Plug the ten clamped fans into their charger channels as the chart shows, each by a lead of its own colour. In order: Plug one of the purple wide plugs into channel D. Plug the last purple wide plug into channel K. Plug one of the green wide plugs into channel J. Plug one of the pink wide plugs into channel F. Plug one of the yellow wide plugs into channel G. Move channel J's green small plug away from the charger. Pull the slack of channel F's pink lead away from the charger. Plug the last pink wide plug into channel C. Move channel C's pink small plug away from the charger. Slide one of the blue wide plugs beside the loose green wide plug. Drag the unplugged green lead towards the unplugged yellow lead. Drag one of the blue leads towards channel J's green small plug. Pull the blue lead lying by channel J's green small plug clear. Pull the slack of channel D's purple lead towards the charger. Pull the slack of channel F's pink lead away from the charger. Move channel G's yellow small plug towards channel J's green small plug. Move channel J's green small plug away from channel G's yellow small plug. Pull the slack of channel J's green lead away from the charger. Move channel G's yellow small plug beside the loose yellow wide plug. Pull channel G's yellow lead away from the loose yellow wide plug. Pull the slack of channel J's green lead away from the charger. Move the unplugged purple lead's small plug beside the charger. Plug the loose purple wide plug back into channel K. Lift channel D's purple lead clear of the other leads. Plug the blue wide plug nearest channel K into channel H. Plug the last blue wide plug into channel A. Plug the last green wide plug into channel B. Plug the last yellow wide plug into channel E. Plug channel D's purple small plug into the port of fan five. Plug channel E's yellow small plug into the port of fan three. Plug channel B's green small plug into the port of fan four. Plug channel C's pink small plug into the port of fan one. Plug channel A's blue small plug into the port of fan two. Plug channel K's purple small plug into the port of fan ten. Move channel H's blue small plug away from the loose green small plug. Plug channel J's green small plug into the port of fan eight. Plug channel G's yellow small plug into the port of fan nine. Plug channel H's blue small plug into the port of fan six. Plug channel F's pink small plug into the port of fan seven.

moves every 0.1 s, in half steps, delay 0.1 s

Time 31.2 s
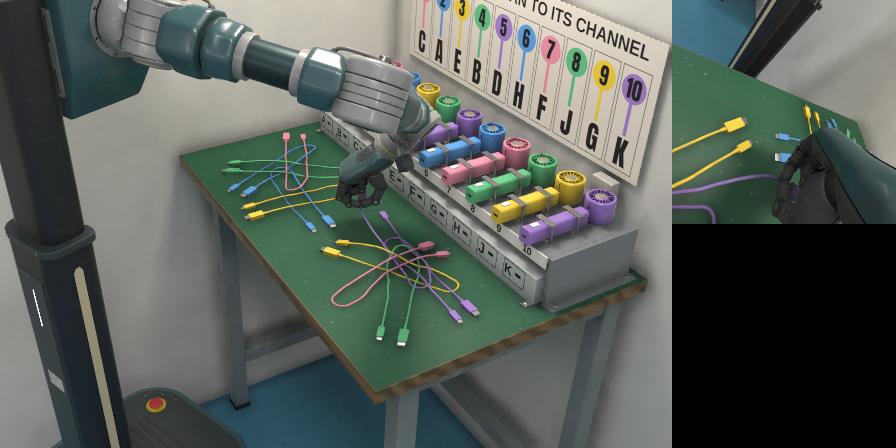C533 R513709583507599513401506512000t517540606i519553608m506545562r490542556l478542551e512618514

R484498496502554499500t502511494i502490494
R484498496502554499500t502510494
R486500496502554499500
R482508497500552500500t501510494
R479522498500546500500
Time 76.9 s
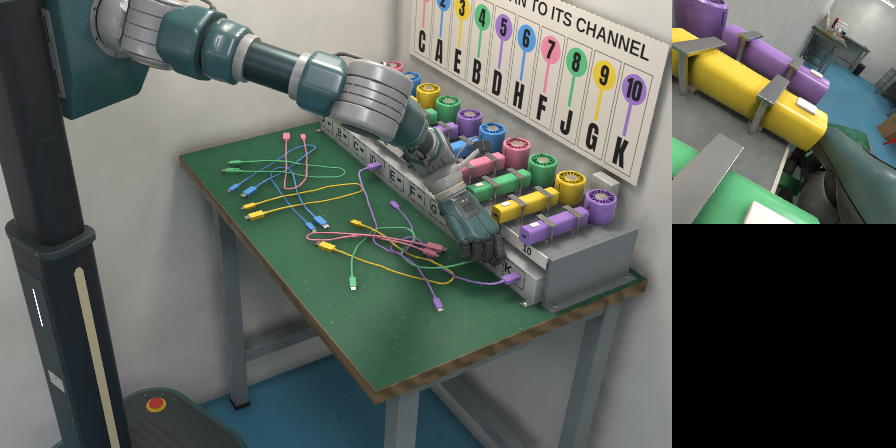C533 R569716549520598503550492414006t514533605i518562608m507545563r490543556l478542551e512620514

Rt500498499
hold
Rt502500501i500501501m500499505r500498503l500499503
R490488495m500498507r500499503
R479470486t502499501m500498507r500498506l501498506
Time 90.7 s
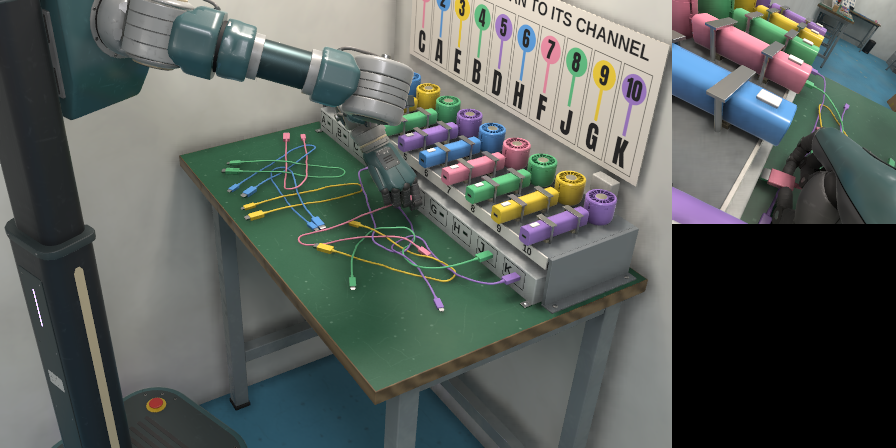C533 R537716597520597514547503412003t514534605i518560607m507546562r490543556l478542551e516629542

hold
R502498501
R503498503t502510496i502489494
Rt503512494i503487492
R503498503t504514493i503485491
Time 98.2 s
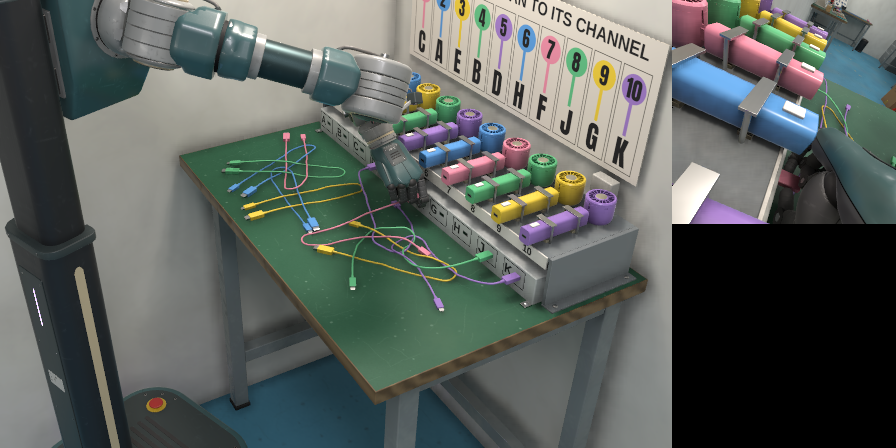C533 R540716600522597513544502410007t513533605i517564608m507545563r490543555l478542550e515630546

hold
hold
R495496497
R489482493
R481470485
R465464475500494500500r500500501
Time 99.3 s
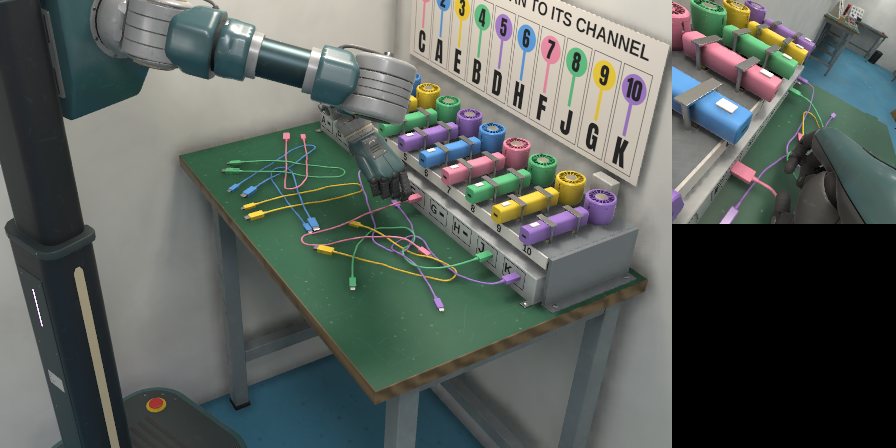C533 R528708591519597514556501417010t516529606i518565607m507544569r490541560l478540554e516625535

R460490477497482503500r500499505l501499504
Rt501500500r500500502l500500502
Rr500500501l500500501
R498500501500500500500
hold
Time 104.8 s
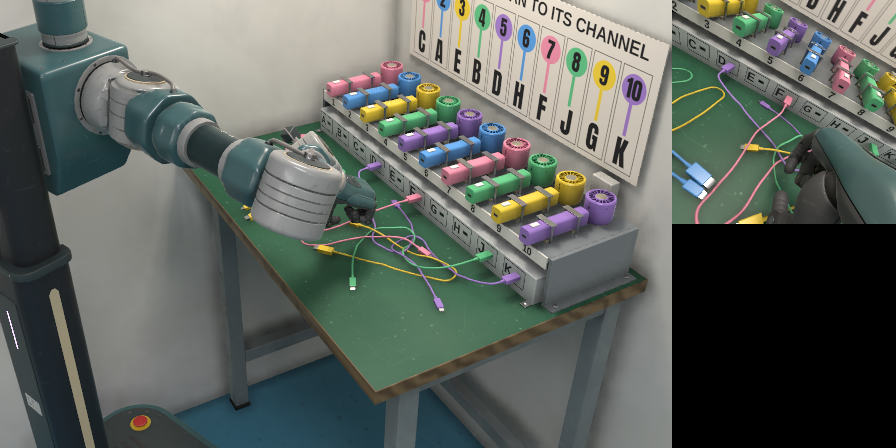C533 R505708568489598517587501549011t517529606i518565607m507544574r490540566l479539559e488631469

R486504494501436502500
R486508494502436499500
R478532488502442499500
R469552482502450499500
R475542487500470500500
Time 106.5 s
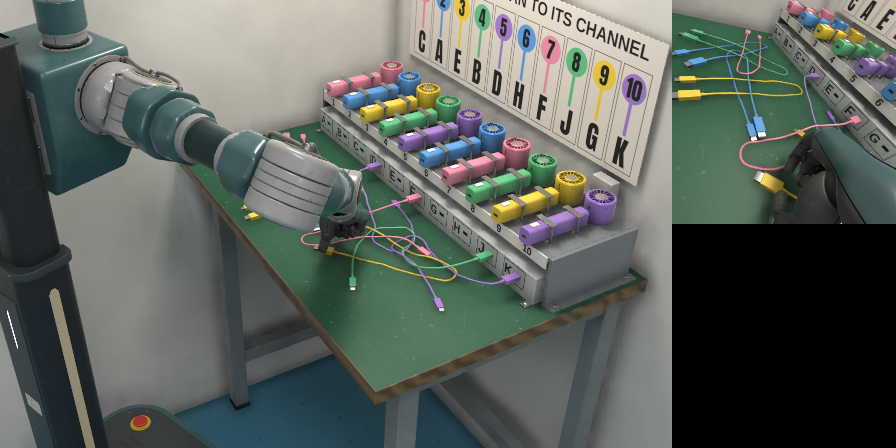C533 R498717563480598506536502593011t517529606i518565607m507544574r490540566l479539559e486627468

R497532505
R497534503500502500500
R498522501
R496516499
R496512501
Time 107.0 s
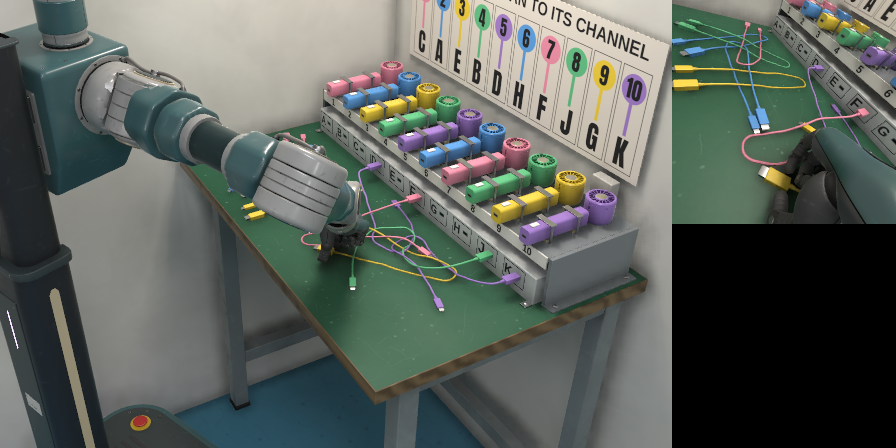C533 R498723564480598506537502593011t517529606i518565607m507544574r490540566l479539559e489629471

hold
R498504501
hold
Rt500499501i500501501
Rt500502501i500498501
Rt500505501i500496501
R496504501i500495500
Ri501495500
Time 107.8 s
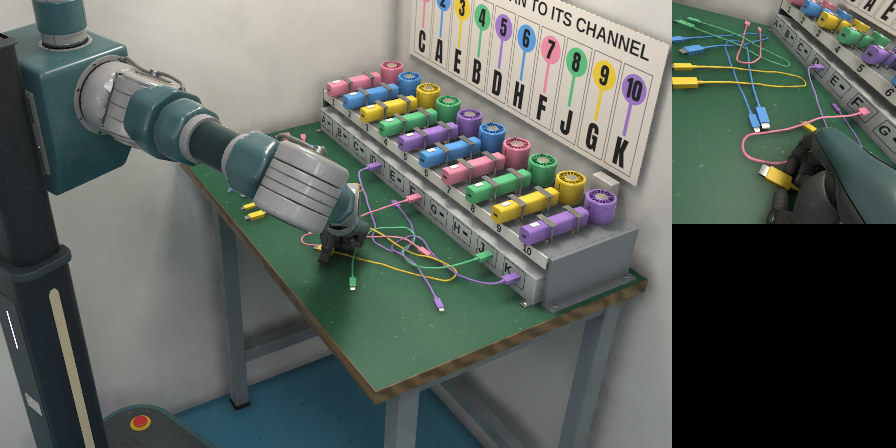C533 R498723564480598507537501593007t518531607i518563608m507544574r490540566l479539559e489630471

Ri501495500
Rt499499500i500499500
Rt500506496i501492496m500500498r500500499l500500499
Rt501514492i503485491m500500497r500500497l500500497
Rt502519489i504480488m500500497l501500497
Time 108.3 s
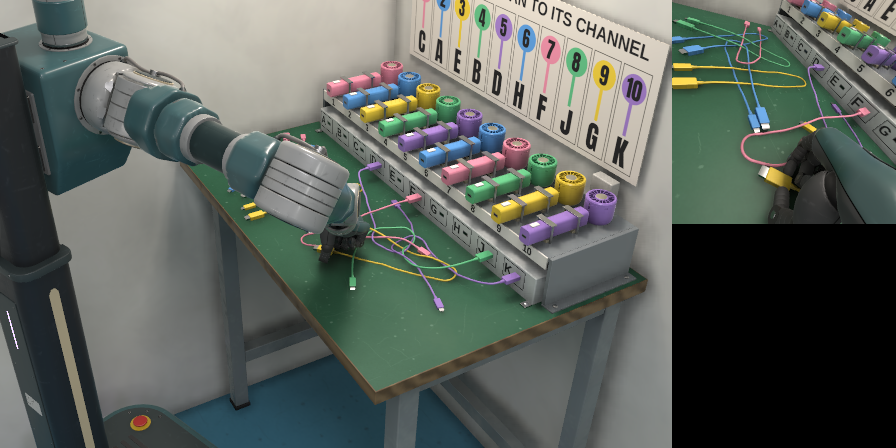C533 R498724564480598507537501593004t518533606i518561607m507544573r490540565l479539559e489630471

R495496497t502519489m500500497r500500497
R495488497m500500497r500500497l501501498
R496480499t502520488i504480487m500500497l500500498
R501470502499504498500t502516491i503483490m500500497r500500497l500500498
R516448506499518498500t501512494i502487493m500500497l500500498
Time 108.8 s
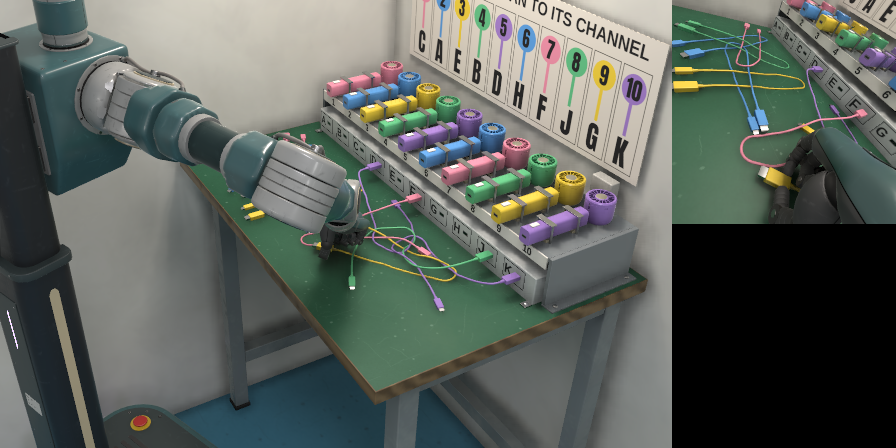C533 R498721564480598507537501593003t518534606i518560608m507544568r490540561l479540555e488629470

R532428509500534500500t501509495i502489494m500500497r500501497l500501498
R536440508500548500500t500510495m500500497l500501498
R529466506500554500500t500509495m500500497r500501498l500501498
R523488506499558498500t501512494i503488493m500501498
R518496505499558498500t501514493i503486492r499501499l500501499
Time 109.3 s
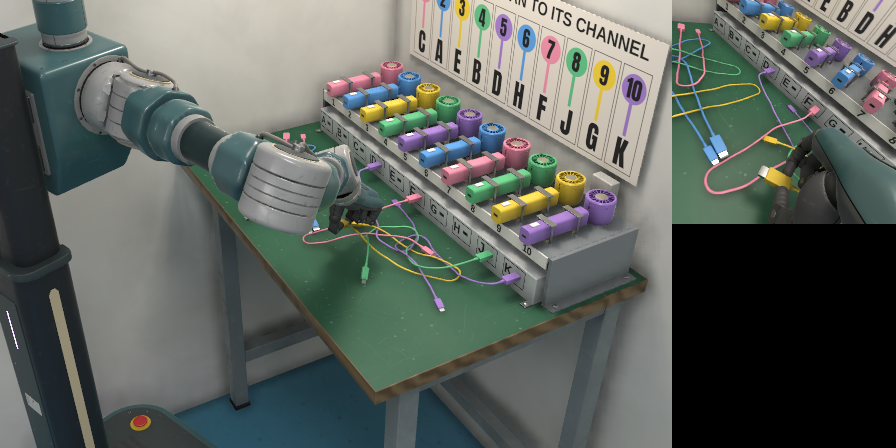C533 R506709565484598513567502574004t518533606i518560608m507544564r490541557l478541552e484627467

R516500506501558498500t502516491i503484490
R516500506502558499500t502517490i501482488r499501499
R518498505502558499500t503519489i502481487r500502499
R519498507499558498500t503520487i505480486
R516500506499558498500
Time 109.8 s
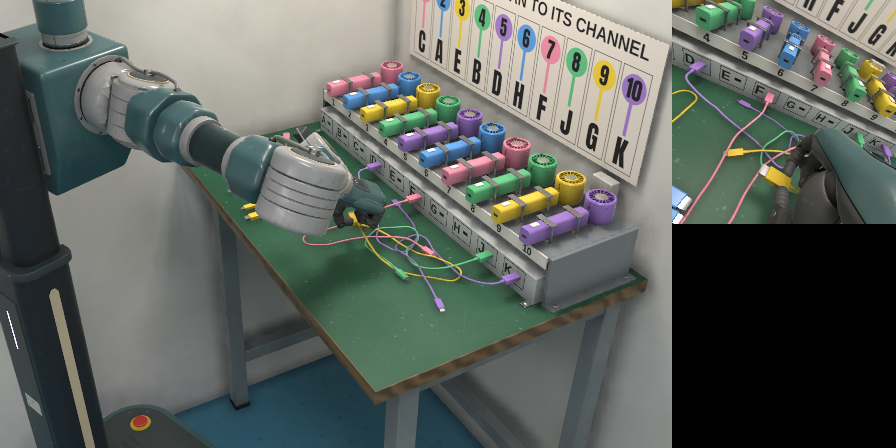C533 R511708567493598520595500531004t518533607i518560608m507545563r490543556l478542551e489631471

R516500506499558498500
R516500506499558498500
R516500506498558501500
R516500504498558501500e539512561
R516500506498558499500
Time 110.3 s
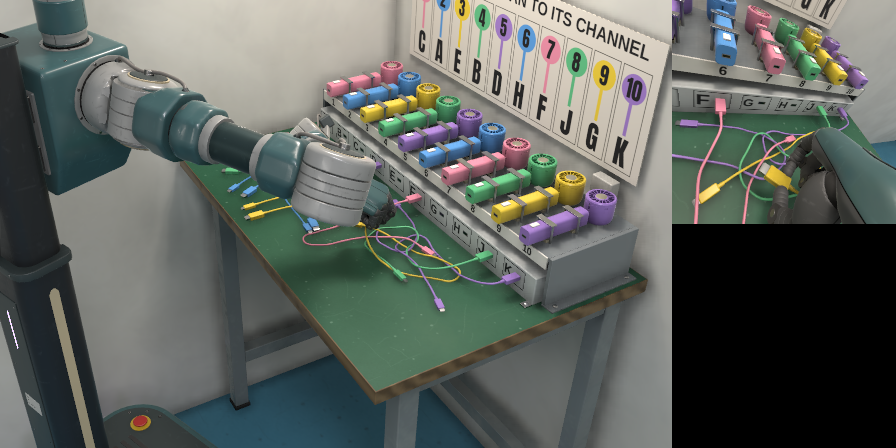C533 R517709568504598520598500480004t519533607i518560608m507545563r490543556l478542551e499636484

R516498506499558498500
R514500506500558500500
R516500506498558501500t501519489i504482488
R519502507498556501500t500516491i503484491m500501499
R525512507498554501500t500512493i503488493r500500499
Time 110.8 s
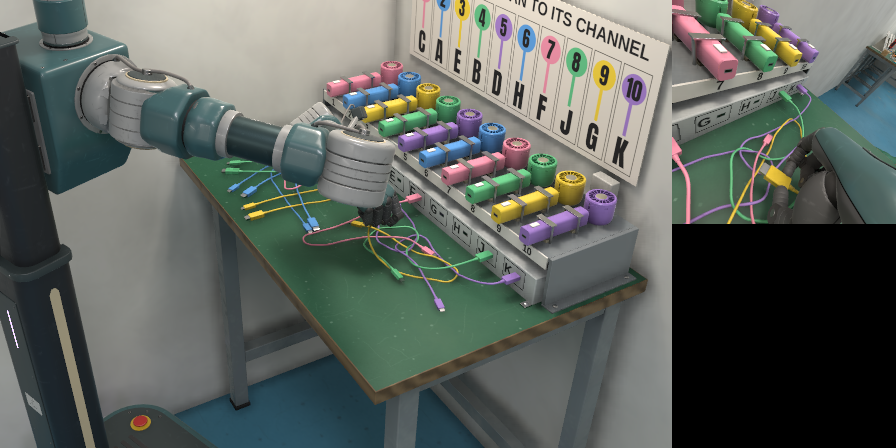C533 R522709569514598514576499435004t519533607i518560608m507545563r490543556l478542551e507639500

R533522511498552499500t500509495i501490494
R544532516498540499500i500490494
R550532520500524500500
R533520513500510500500t501512494i502488493
Rt502514493i502486492
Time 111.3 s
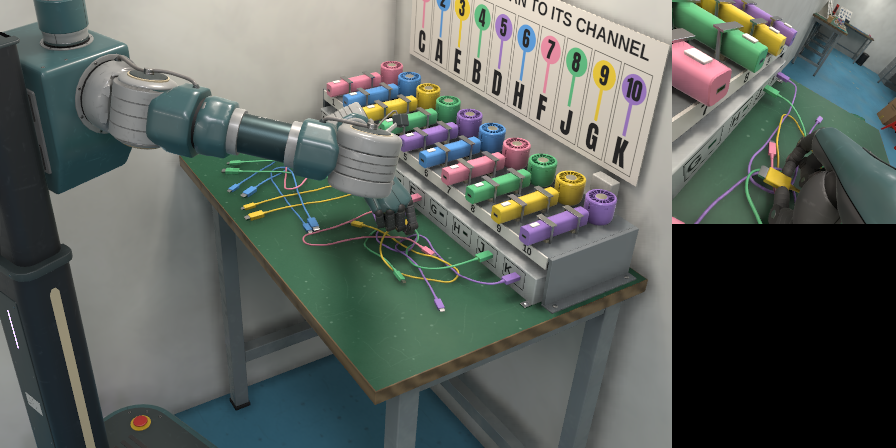C533 R533715573518598508549498413005t518533606i519560609m507546562r490543555l478542551e510644513

R498498501t502513493i503487492
Rt501510495i502490494
R501498502
R518498511
R535498521501498502500t502510495e504494522
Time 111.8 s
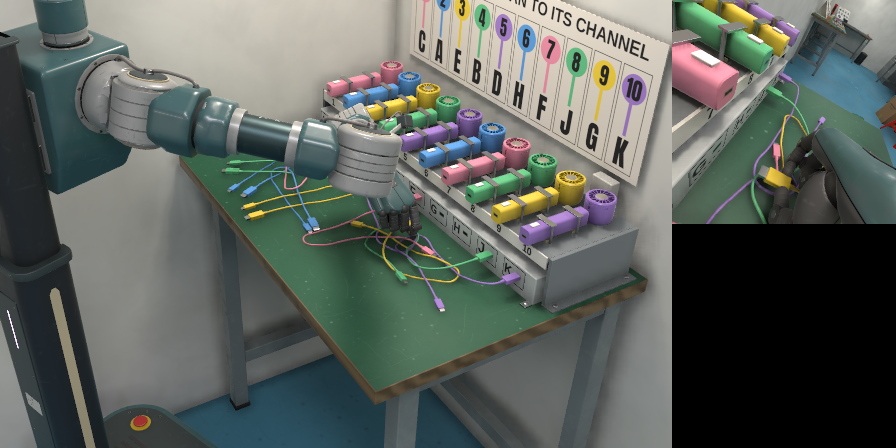C533 R534716573518598507549498413005t518533606i518560608m507546562r490543555l478542551e510644514

R546498528501498504500
R544498527
R531498520502498501500
R518496511
R510496505
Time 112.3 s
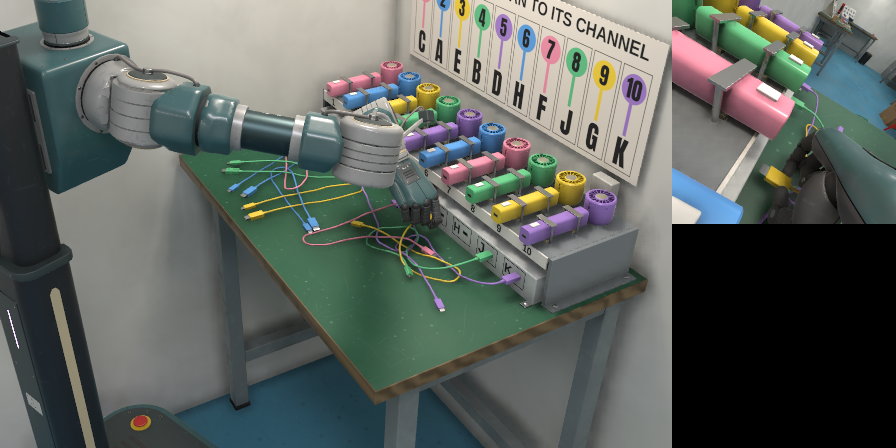C533 R544716579515598509550500414005t518533606i518560608m507546562r490543555l478542551e511643520

R506498505
R504500505
R501498504
R501498502
R503498503t501512494i503488493m500499501r500500501
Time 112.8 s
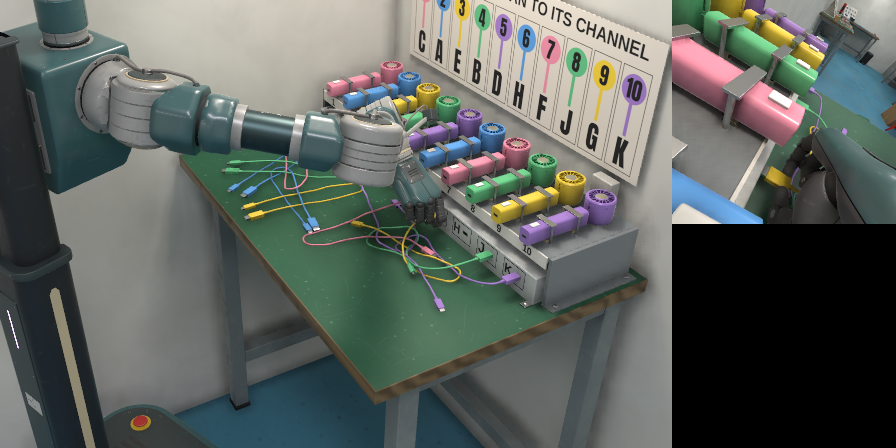C533 R546716580516598509550500414005t518533606i518560608m507546562r490543555l478542551e512643521

R503498503t501514493i503486492
R503498503t502516491i503484490
Rt502517490i501482488
R502498506t503519489i502481487
Rt504520488i504480486
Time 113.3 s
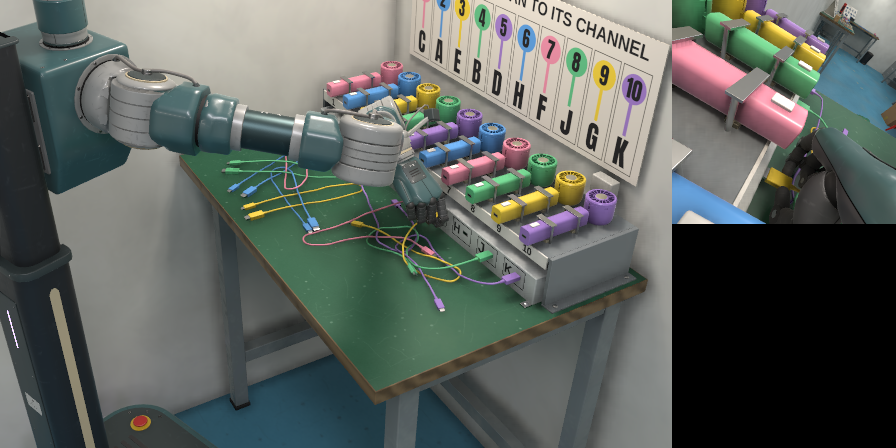C533 R546716580516598509550500414004t517533606i519560609m507545563r490543556l478542551e512644521

hold
hold
hold
hold
hold
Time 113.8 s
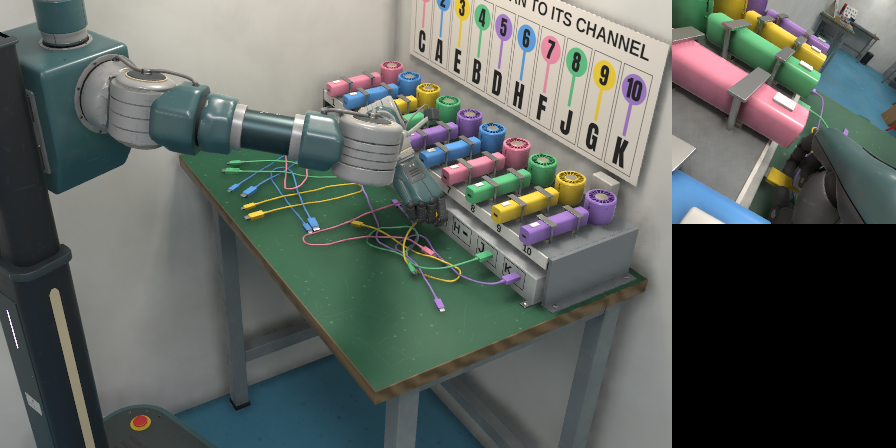C533 R546716581516598509550500414004t518533606i518560608m507545563r490543556l478542551e512644522

hold
hold
R502498499
R504498499502500499500
R504498501506500500500
R504496505509500502500
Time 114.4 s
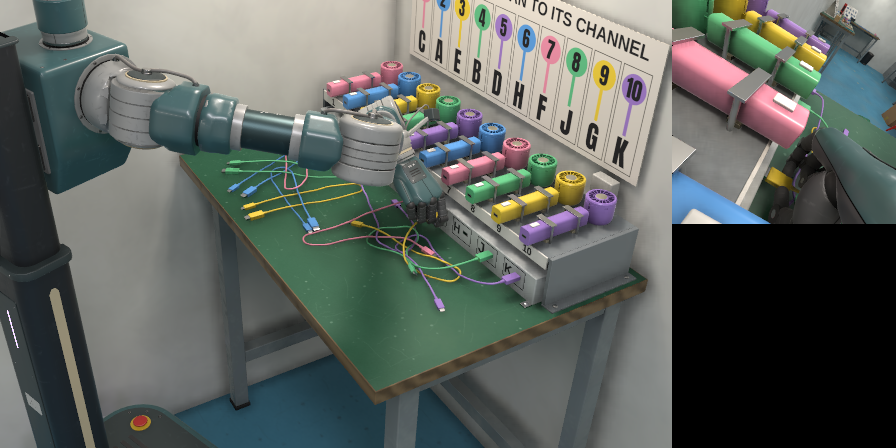C533 R547716580516598509551500414004t518533606i518560608m507545563r490543556l478542551e512643521

R506496505504502499500
R509498503496500495500
R508498506491500492500
R507496508489500493500
R509496508498500499500
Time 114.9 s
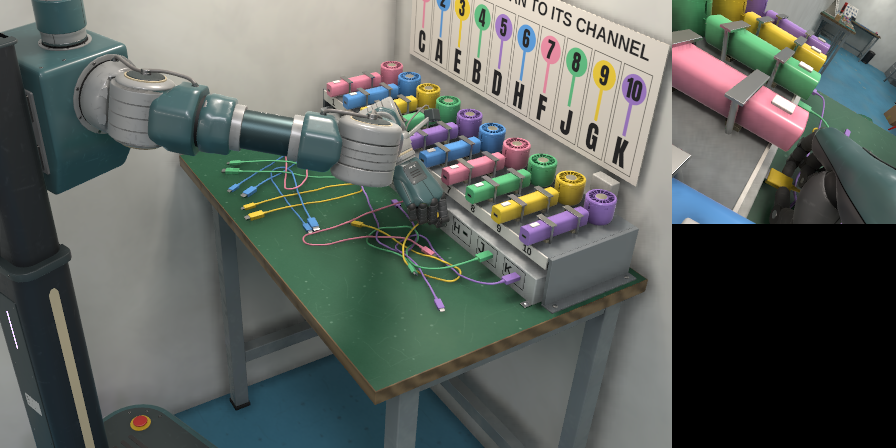C533 R547716580517598509550499414004t517533606i518560609m507545563r490543556l478542551e512644522

R512496505507500502500
R512496505512500505500
R507496510510500505500
R507496510502500501500
R509496508497500497500
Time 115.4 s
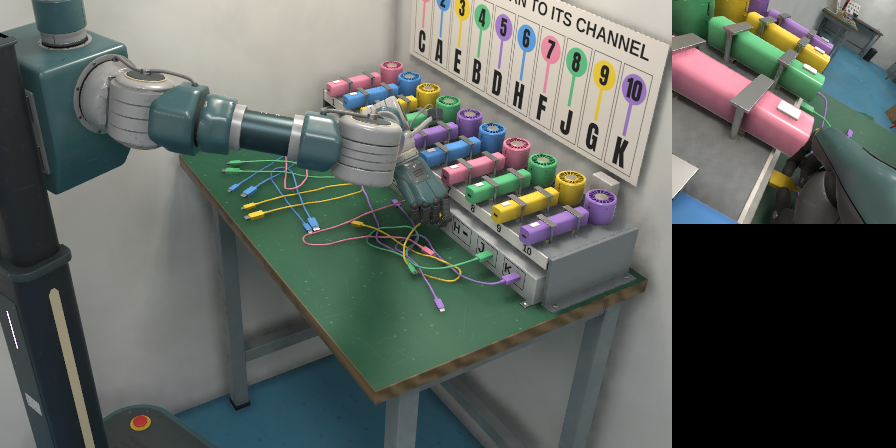C533 R548716581515598512550502414004t516534606i518560609m507545563r490543556l478542551e512644521

R504498505
R501498502
R501498502499500498500
hold
hold
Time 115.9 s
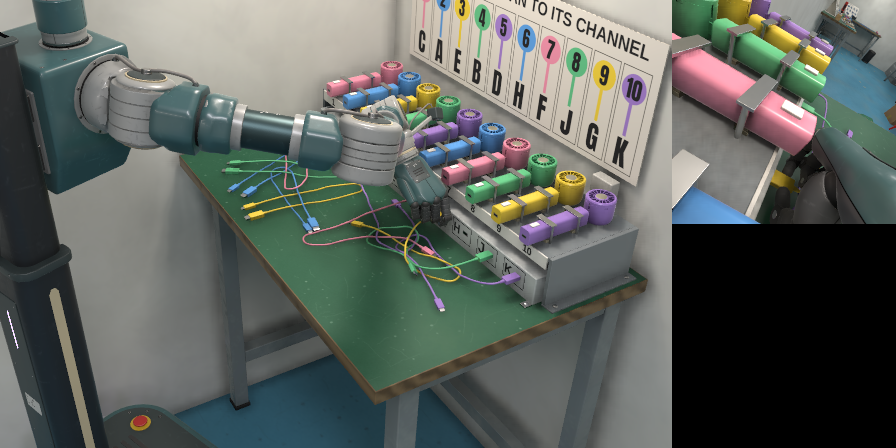C533 R549716581517598510550500414004t516533606i518560609m507545563r490543556l478542551e512644522

Rt504516491i503484490
Rt501506497i501494497
Rt499499500i499500500
Rt499498500i499502500
Rt500497501i499502500
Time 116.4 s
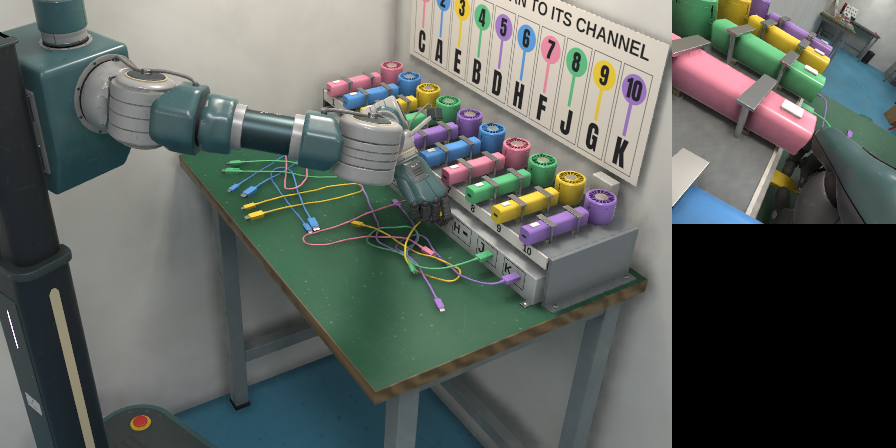C533 R549716582517598510550500413004t516533606i518560609m507545563r490543556l478542551e512644522

Rt501497501i500502500
Rt500496500i499505499m500500502r500499501l500499501
Rt501498499i500504499m500499506r500500503
Rr500498506l501498505
Rt501500500m500500506r500499503l501499504
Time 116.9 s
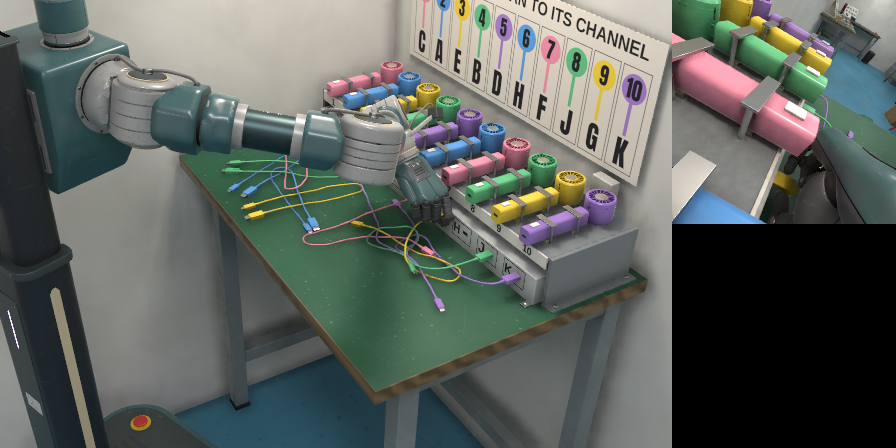C533 R549716582517598510550500414012t516528607i517566608m507544565r490543557l478541552e512644523

R496496499m499500505r500497504
R488480495i500499500m499500505r500498503l500500502
R478464488500502500500
R461464474500510500500r500500502l500500502
R448476459500520500500l500500502
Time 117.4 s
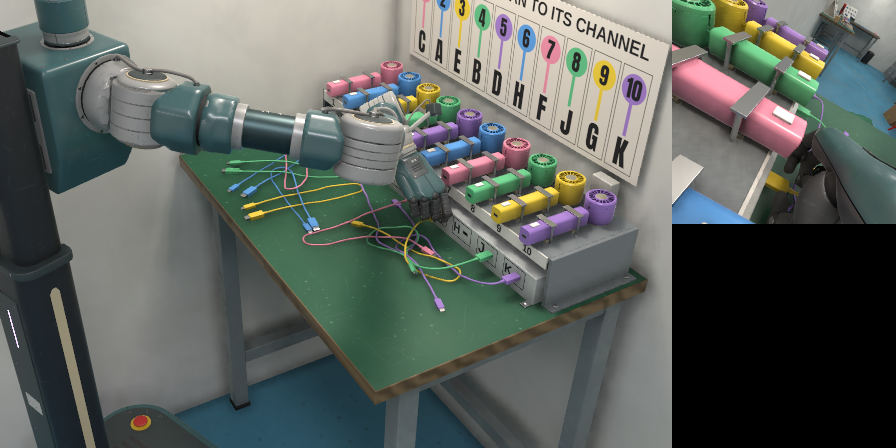C533 R547712581517598510550500413012t517528607i518566608m506544574r490539564l478540557e512642521

R440488453502528499500r500501502
R439496450502532499500
R439500450500534500500l501500501
R439500450500534500500
R439498452500534500500
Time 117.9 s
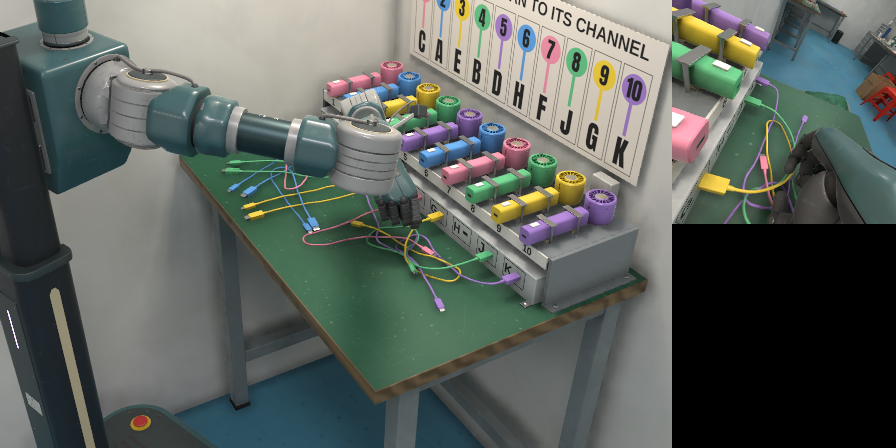C533 R533709569520598507528501404011t517528607i518566608m506544574r490540566l478540559e510642512

R444498452500532500500
R464500469500522500500
R484500488
hold
hold
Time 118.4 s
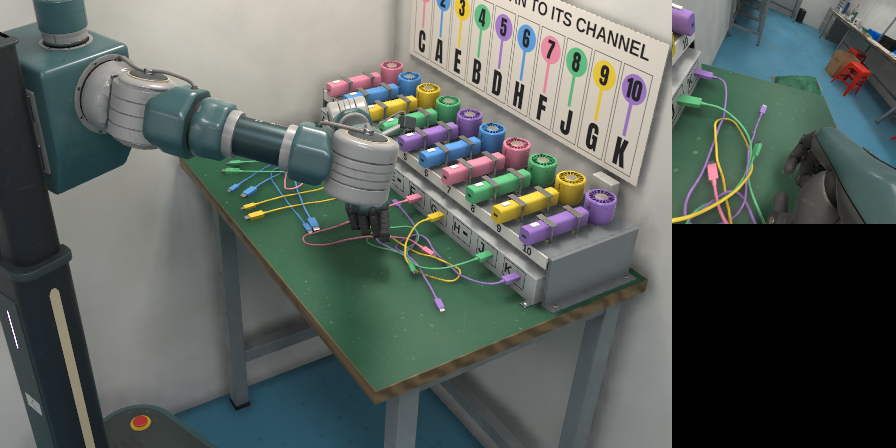C533 R523709560522598503507501400011t517528607i518566608m506544574r490540566l479540559e509642507

R504502486501526504500
R511504474504552505500
R513506467504566505500e498496492
R513506467502566506500e497496490
R513504467504566505500e496498487
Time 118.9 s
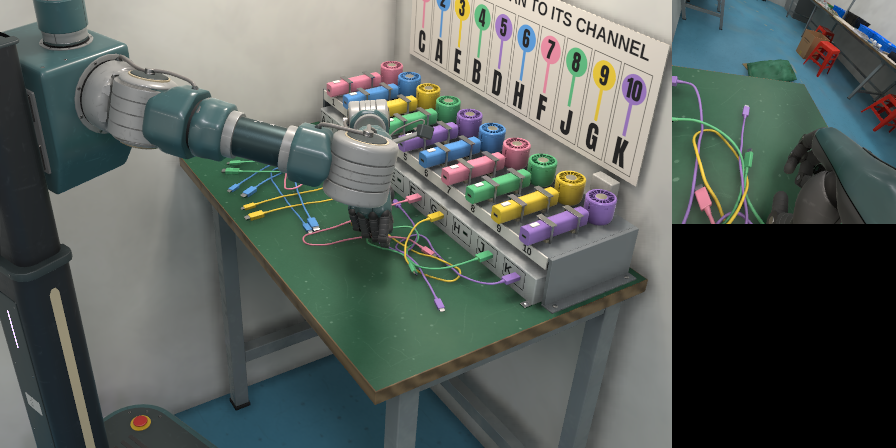C533 R525710556519598498478502402011t517528607i518566608m506544574r490540566l479540559e509642506

R513506467504566505500e494500481
R515506466506566505500e493496477
R515506466506566505500
R514504464505566503500
R513506467505566503500
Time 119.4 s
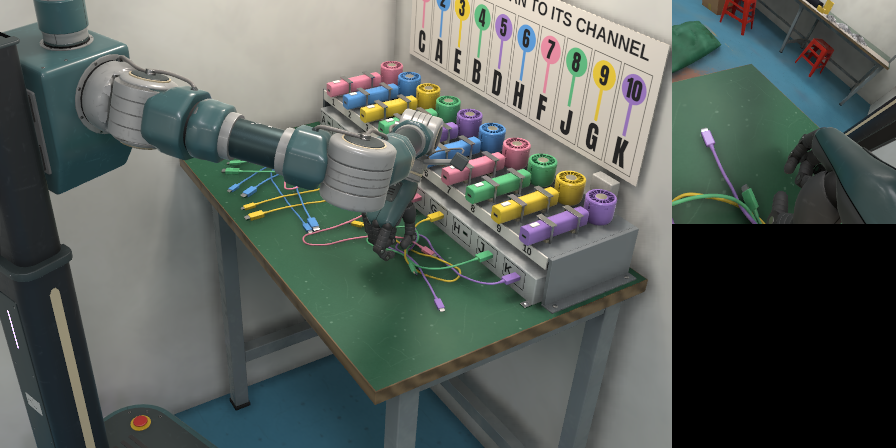C533 R529712547511599493427503432011t517528607i518566608m506544574r490540566l479540559e507641501

R515508466506566500500
R515512468506562500500
R515524474504540501500
R514536483
R508540493500502500500
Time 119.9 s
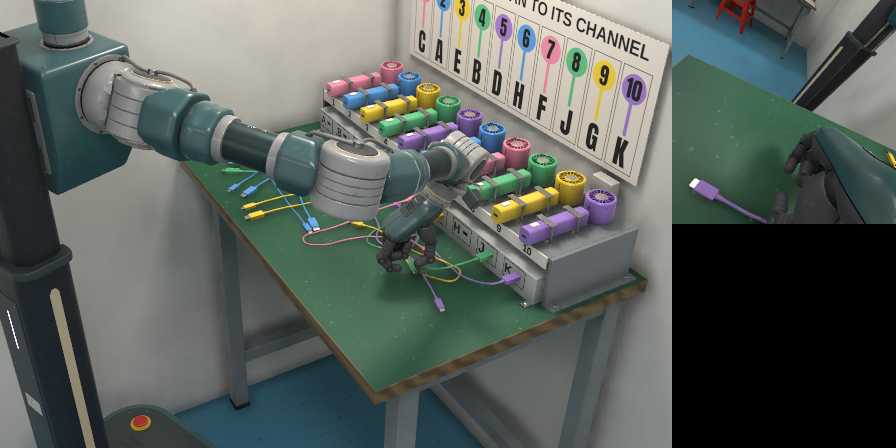C533 R533715539506600492403504478011t517528607i518566608m506544574r490540566l479540559e505641495

R506534498
R501524502
R501518504
R502510508
R505504511
